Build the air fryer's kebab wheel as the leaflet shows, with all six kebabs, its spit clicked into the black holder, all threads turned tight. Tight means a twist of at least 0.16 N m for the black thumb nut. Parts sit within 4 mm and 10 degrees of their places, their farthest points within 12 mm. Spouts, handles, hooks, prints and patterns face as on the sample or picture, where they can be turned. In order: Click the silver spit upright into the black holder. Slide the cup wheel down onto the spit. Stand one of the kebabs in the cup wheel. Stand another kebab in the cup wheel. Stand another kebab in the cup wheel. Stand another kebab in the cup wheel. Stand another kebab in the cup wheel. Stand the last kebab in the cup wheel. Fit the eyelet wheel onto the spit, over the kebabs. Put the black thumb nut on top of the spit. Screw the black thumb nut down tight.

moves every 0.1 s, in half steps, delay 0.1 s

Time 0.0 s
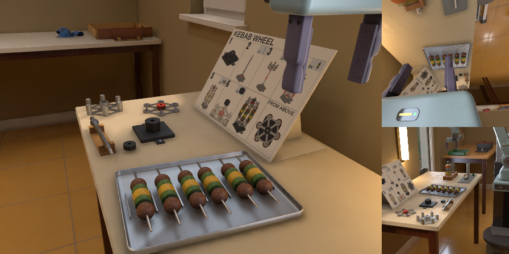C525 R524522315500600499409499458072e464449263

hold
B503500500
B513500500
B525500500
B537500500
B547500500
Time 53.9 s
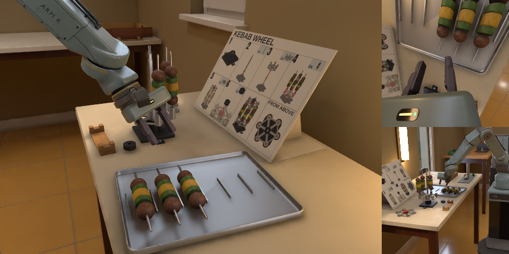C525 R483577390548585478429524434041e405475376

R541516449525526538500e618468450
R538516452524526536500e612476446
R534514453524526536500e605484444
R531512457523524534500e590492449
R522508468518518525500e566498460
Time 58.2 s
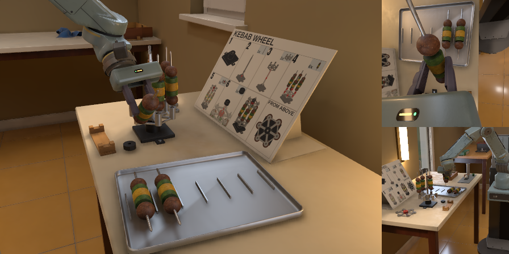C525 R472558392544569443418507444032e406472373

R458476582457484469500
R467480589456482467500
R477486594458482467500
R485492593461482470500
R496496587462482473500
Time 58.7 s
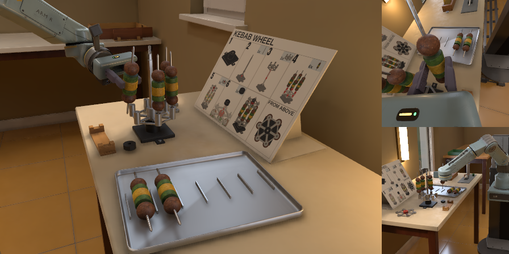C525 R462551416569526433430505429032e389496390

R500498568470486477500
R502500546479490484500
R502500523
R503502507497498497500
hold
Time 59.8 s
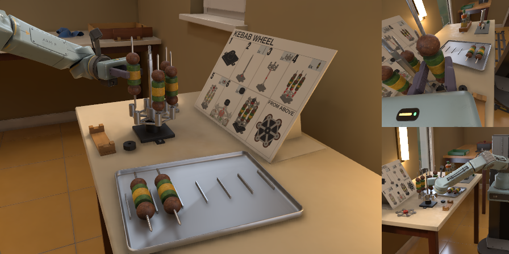C525 R462551432579498438438499421032e386517398

R502530499
R502532499
R499534498
R499530498
R499518498
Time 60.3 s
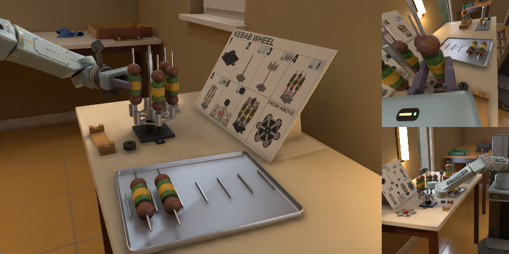C525 R462559432579498439439500421032e387522399

R499506498498500501510
R499500498498500501508
hold
R500500500
hold
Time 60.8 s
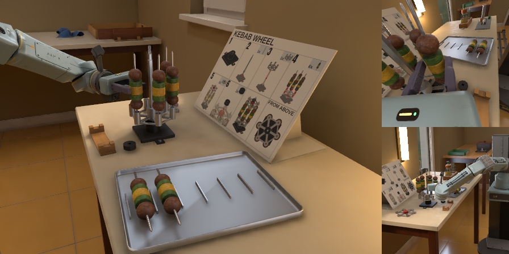C525 R462561431579498439439499421040e387523399

hold
R485500510
R468500518503500501500
R451500512505500507500
R442500494509502514500
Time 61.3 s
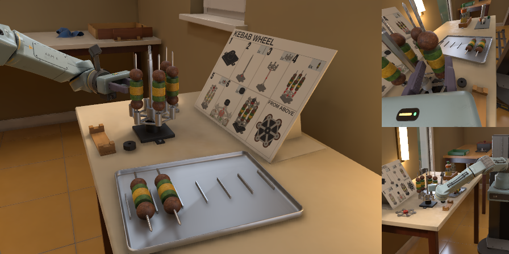C525 R458561434579499439439500421040e385524399

R432500468517506523500
R437502445524508531500
R462504427532508535500
R490512421537510535500
R514518418539510535500
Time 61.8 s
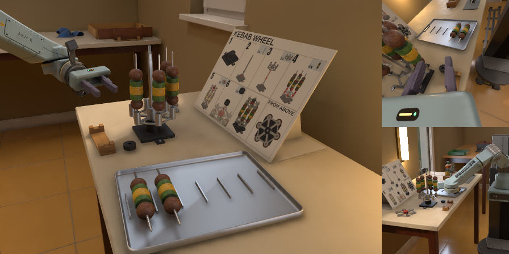C525 R444561423573528438435499424040e380503390

R533520417540512532500
R551524419541514530500e563408447
R561526422543514529500e572420446
R566528424543516529500
R573528426540516528500
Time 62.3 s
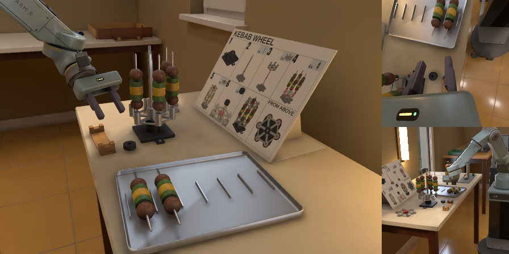C525 R454568400551569449426506433040e395476376

R574530430539518526500
R573530432542520527500e597462451
R568530436539520526500e588472456
R562528443536518523500e586484462
R554526450534518522500e588490461
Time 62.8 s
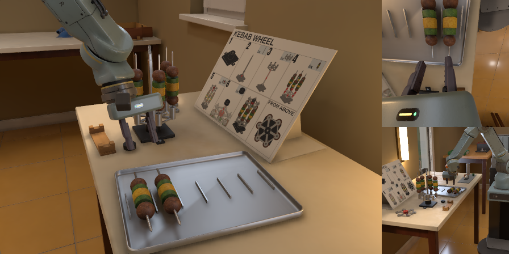C525 R473576381522594474414507450040e420464363

R546524457529518521500e588494456
R535520463524516519500e582496457
R525514476518512515500e564498459
R514508486512508508500e542498469
hold
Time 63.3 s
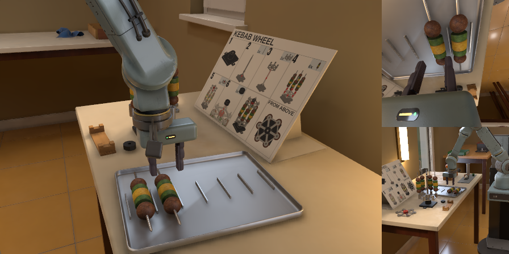C525 R484582370502600497406501465040e442462352

hold
hold
hold
hold
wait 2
R499516498
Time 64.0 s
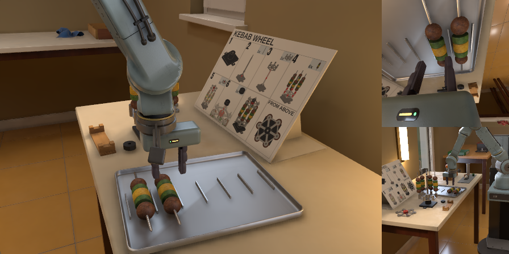C525 R485583369501600499406500467040e444462350

R497532497500502500500
R497542497
R497546497
R502538499
R502528499
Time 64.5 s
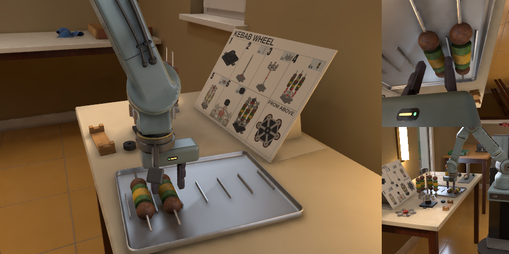C525 R484592368500600499405500467040e450466353

R500514500
hold
hold
R500500500500500500460
hold
R502500499
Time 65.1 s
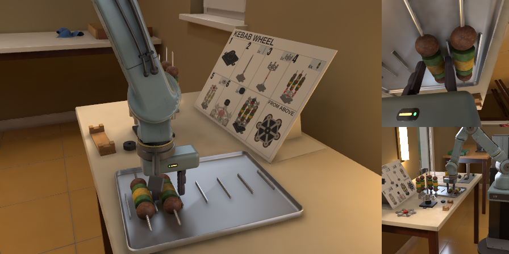C525 R484595368500600499405500467039e452469355

hold
hold
hold
hold
hold
R499482503
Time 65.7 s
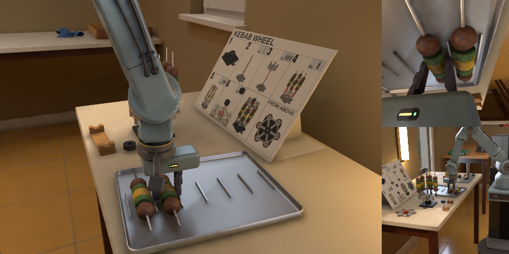C525 R484595368500600499405500467032e453469355

R498462505499498498500
R489446517493490492500e442470498
R481438530486482486500
R470430545480474482500e402474517
R460430553475470479500e408478511
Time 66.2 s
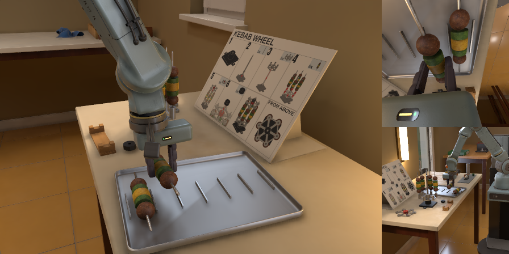C525 R482582373508599492409504458032e441463354

R456432559472470476500e417484505
R450438561471472474500e419494511
R446440567471472473500e416502521
R442444568470472471500
R442448573468474471500
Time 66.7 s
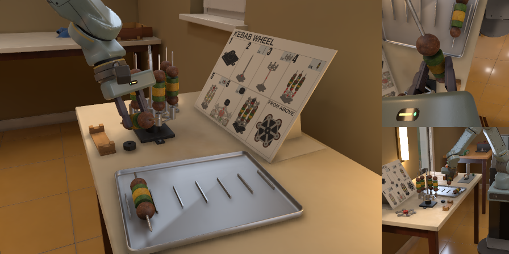C525 R468564390536589473426510433032e417459358

R438450581467474469500
R442458586468474467500
R449464585470476464500
R458470588472476464500
R469474595471476462500
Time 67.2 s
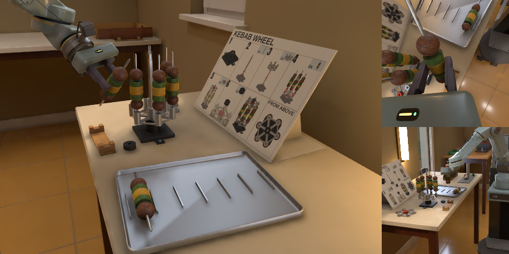C525 R453552413569563463447508415032e395469369

R487482597473476461500
R502490597475476460500
R522496600478474457500
R543504597480474458500
R559510589484476463500
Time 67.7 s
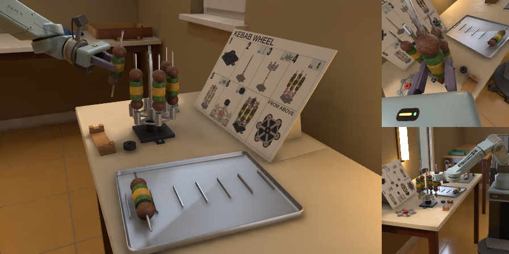C525 R452548440593523472470503405032e381493385

R567512577488480468500
R561510556491484476500
R544508533493490486500
R525506516497494493500
hold
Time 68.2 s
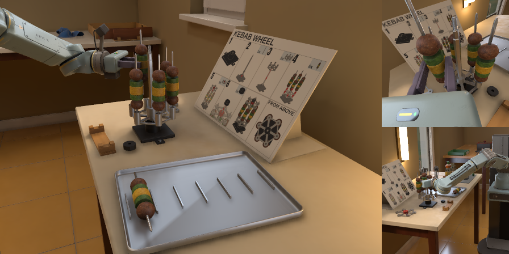C525 R466550456599499485485499401032e385513396

hold
R503500497
hold
hold
hold
R502506499
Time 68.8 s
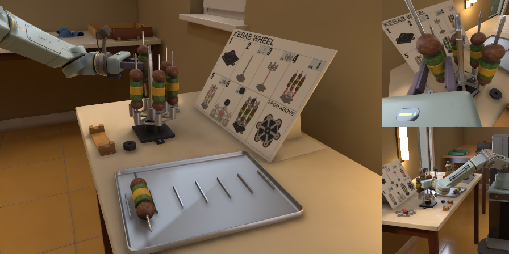C525 R467551456599499486486499401032e386514397

R502516499502500499500
R500522500
R499524498
R499526498
R500530500
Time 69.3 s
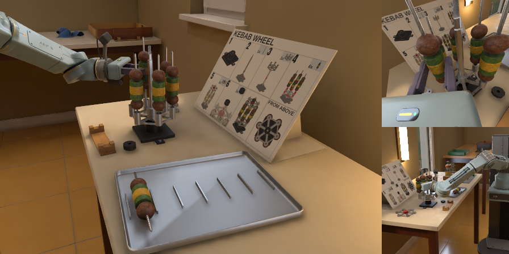C525 R467556456599499486486501401032e386517397

R500528500
R499520498
R499510498
R499504498500500500510
R500500500500502500508
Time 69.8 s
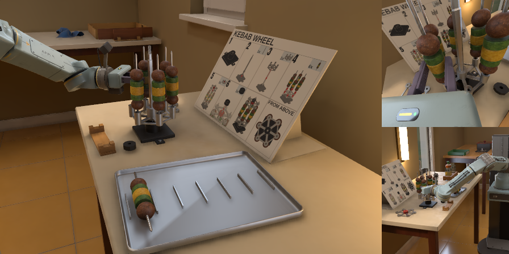C525 R467561456599499486486501401032e386521399

R500500500
R500500500498500501500
hold
hold
hold
R481500501
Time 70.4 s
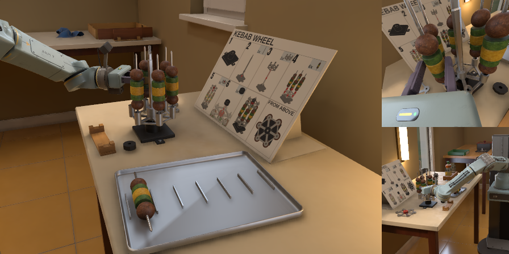C525 R466561456599499485485500401041e386521399

R459502498501502502500
R440508482505506509500
R433514459511512519500
R434520431516520530500
R443524410521524539500
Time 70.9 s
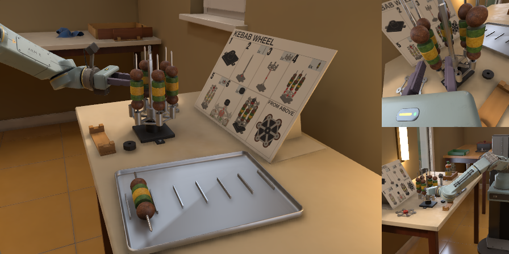C525 R455563452598507481481503402041e380517396

R462526397525526544500
R480526394527528543500
R501528395527528543500
R517528396529526543500
R529524395531526542500
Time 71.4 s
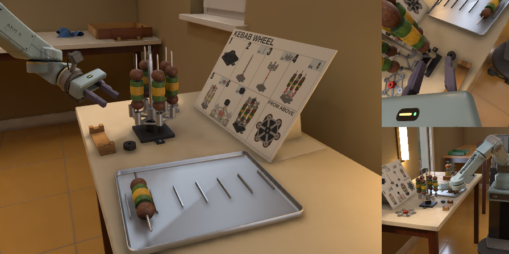C525 R447570425581547466456512411041e384491385

R539522398532526539500
R548522399533526537500
R553522401533528537500
R554522403533528537500
R552520406533528537500
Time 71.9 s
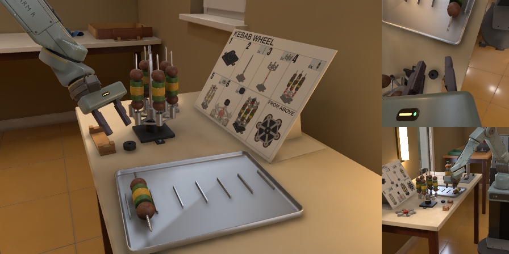C525 R458576397549582469431515429041e406469370

R547516414532528533500e585464441
R545514421530528529500e573474445
R535514434527524526500e574482447
R525512442522522524500e574486447
R519510448518522521500e570488446
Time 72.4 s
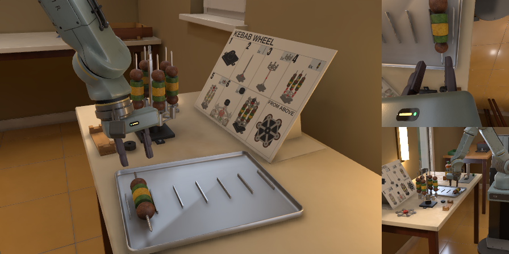C525 R470581374515598487412508453041e430460354

R514508458516518515500e559492452
R510506471513514512500e545496460
R503504484e525498476
Re508500493
R500500500
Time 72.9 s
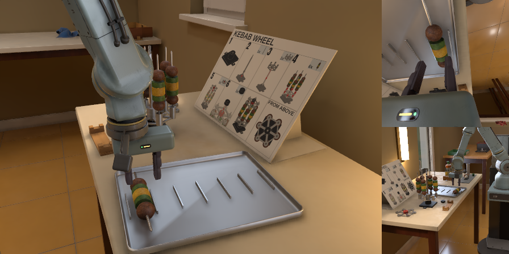C525 R473583365501600499406501467041e443458343

hold
hold
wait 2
R498516501
R496532500501500502500
R496540500
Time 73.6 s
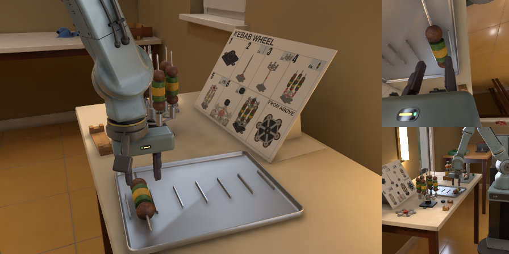C525 R473584365501600499406501467041e444459344

R497542499
R500536500
R502528499
R500514500
hold
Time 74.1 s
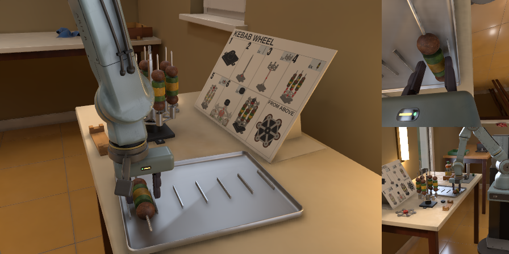C525 R473594364500600499406500467041e452465349

hold
R500500500500502500460
hold
R502500499
hold
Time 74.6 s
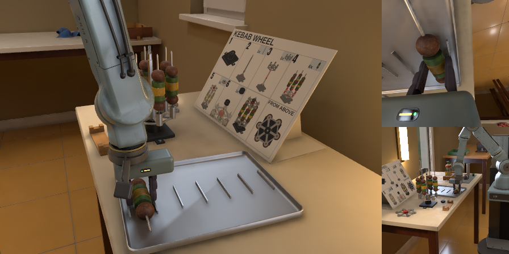C525 R472595365500600499405500468033e452465349

hold
hold
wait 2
R498482501
R500462504499498498500
R508442521493490492500
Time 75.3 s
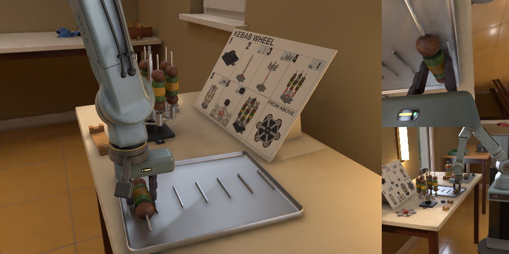C525 R473593365500600499405500468032e451464348

R515430541485482488500
R512424560478474481500e416480521
R504424567473470474500e420488521
R489432568472470470500e422496525
R476440569472470470500
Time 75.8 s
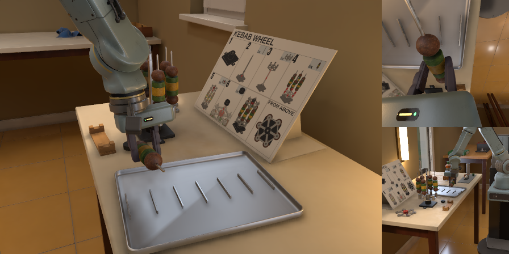C525 R475575376516598485414507450032e432458351

R464450569471470468500
R454458566470472466500
R449464568472472464500
R449470568473472463500
R449474568475470462500
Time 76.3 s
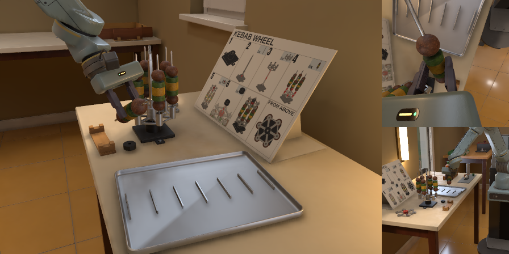C525 R465561395551581470434514426032e409461360

R452478567476470460500
R459482568478472459500
R466486570479472461500
R477486570480470463500
R487488573481468460500
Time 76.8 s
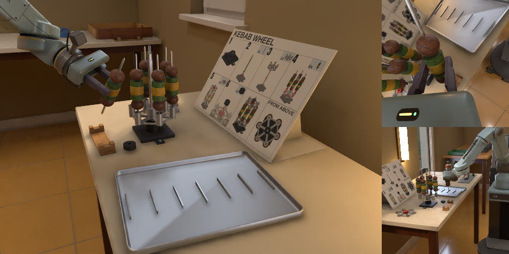C525 R453555414583549475463515408032e388473372

R501488577483468459500
R514488578483466461500
R528488575485468465500
R537490571486468467500
R535492555488474474500
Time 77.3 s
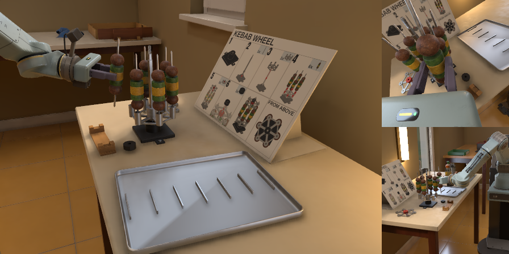C525 R454552435599513498497507400032e375491381

R526494535492484484500
R517498517497492493500
R508500505
hold
hold
